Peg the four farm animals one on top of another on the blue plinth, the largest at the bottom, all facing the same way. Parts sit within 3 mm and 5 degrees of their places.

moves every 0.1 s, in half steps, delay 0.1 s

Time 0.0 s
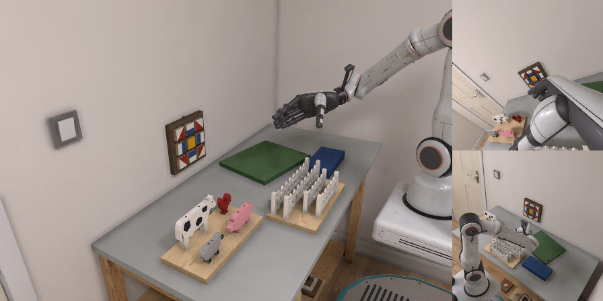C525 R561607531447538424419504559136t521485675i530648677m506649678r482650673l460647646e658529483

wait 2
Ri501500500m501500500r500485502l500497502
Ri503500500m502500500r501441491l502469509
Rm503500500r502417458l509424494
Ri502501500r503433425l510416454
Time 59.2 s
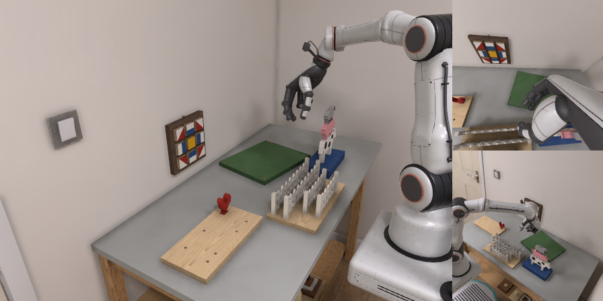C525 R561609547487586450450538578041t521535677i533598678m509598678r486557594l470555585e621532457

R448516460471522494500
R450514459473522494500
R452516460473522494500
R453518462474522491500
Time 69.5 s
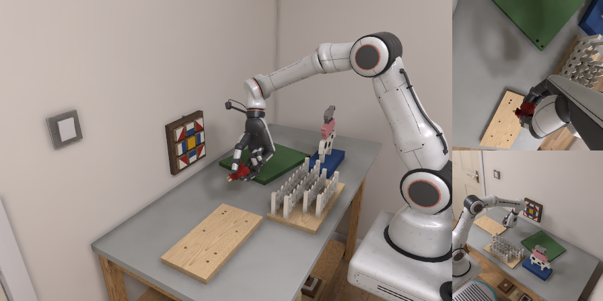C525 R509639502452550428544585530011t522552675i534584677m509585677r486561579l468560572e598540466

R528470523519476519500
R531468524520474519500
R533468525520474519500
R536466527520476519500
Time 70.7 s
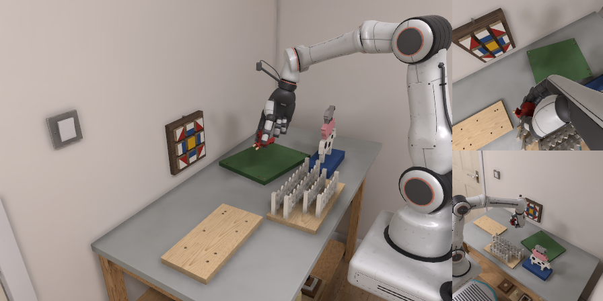C525 R533619522473571436482562576011t522552675i534584677m509585677r486561579l468560572e617531453

R551464536527476506500
R552464538529476506500
R552464538528476504500
R554466538528478502500
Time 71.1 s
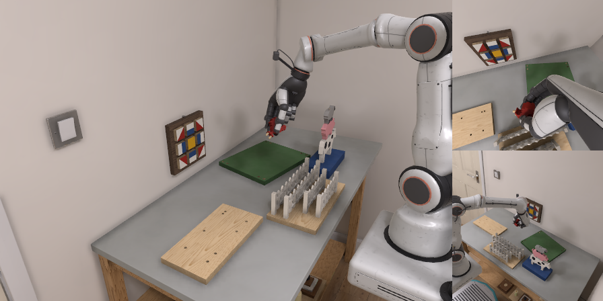C525 R544612532480583448465544583011t522552675i534584677m509585677r486561579l468560572e621530448

R556468539529478499500
R557468541530478497500
R559468542530480497500
R559470542530480495500
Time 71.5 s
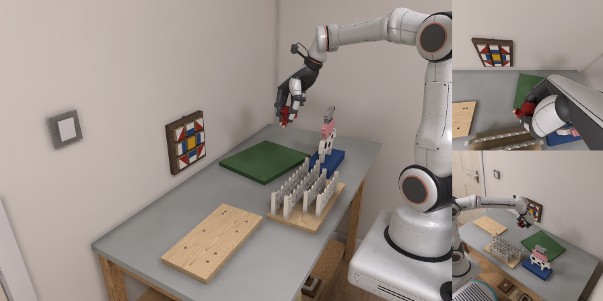C525 R559604543489594468449523583011t522552675i534584677m509585677r486561579l468560572e625529443

R559474542529480493500
R559476542531480492500
R559478542531480490500
R559480540530482489500
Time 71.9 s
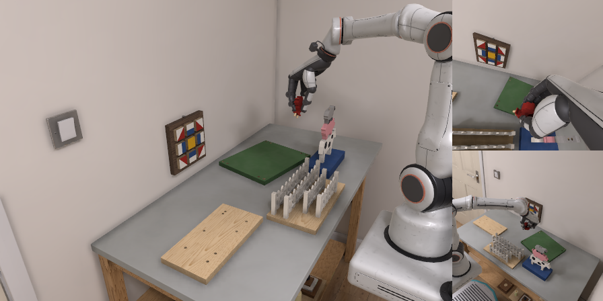C525 R571600553497599486438509578011t522552675i534584677m509585677r486561579l468560572e626529439

R559482542530484489500
R559484540529484487500
R559488540531484484500
R554492540531484484500
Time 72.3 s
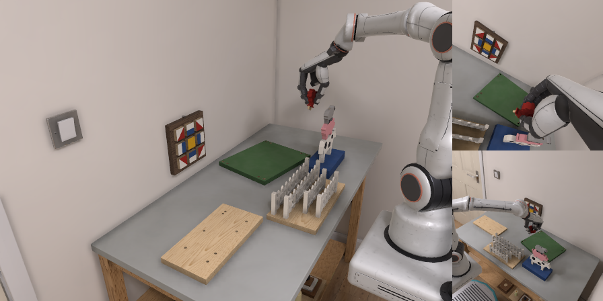C525 R584596564507599509429498570011t522552675i534584677m509585677r486561579l468560572e627529436

R552496538530486482500
R551500536529488480500
R548504533527488479500
R543508531527490479500
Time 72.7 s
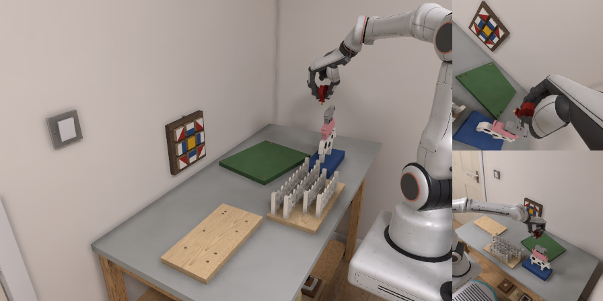C525 R597595574518593532421494561011t522552675i534584677m509585677r486561579l468560572e628529434

R533512525522492483500
R526514517517494486500
R516512510512496490500
R507510502506498494500
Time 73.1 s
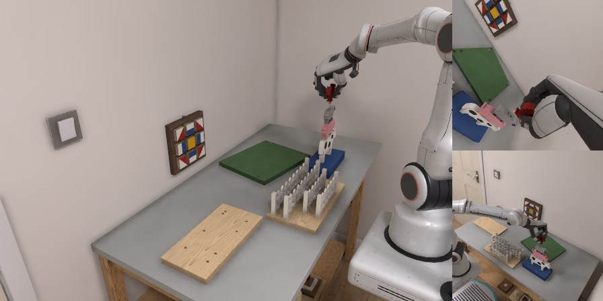C525 R604598580526584547417495555011t522552675i534584677m509585677r486561579l468560572e628529433

R502506499
R500502500
hold
hold
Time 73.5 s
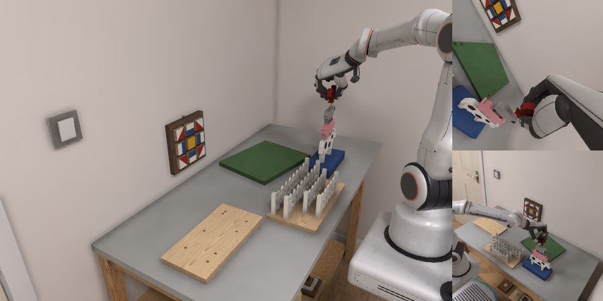C525 R604599580528583548417496555011t522552675i534584677m509585677r486561579l468560572e628529433

hold
hold
hold
R497500499
hold
R499500498
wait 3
R499500498
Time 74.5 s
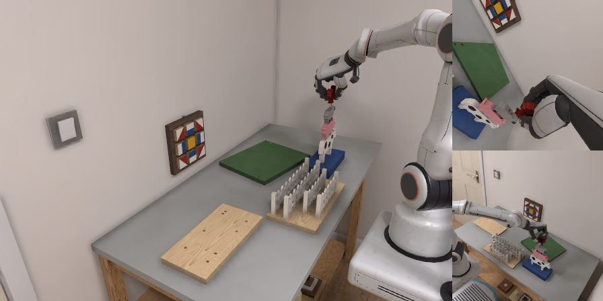C525 R604599580528583548417496555011t522552675i534584677m509585677r486561579l468560572e628529433

R500504500
R498506501
R498508501
R498508501499502498500
